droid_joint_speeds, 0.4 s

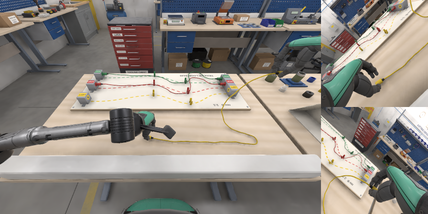R joints 79 89 -58 104 90 -64 6, 494 -415 252, 9 3 -100, 98 18 10, 8, tips 16 33 125, 23 54 125, 6 56 125, -10 42 56, -22 42 51. L joints 61 45 -78 137 30 -88 74, 365 46 58, 0 -1 -100, -98 20 0, 24, tips 15 -27 125, 24 -67 126, 6 -66 126, -10 -41 66, -21 -39 60. Torso joints 295. Base. Head 0 42. Camera 115 0 470, 69 0 -73, 0 -100 0

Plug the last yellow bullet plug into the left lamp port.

[0.00, 0.00, 0.00, 0.00, 0.00, 0.00, 0.00, 1.00, 0.000, 0.000, 0.000, 0.000, 0.000, 0.000, 0.000, 0.000, 0.000, 0.000, 0.000, 0.000, 0.000, 0.000, 0.000, -0.04, 0.00, -0.03, -0.05, -0.06, 0.05, 0.00, 0.74, 0.000, 0.000, 0.000, 0.000, 0.000, 0.000, 0.000, 0.000, 0.000, 0.000, 0.000, 0.000, 0.000, 0.000, 0.000, 0.000, 0.000, 0.000, 0.000, 0.00, 0.00]
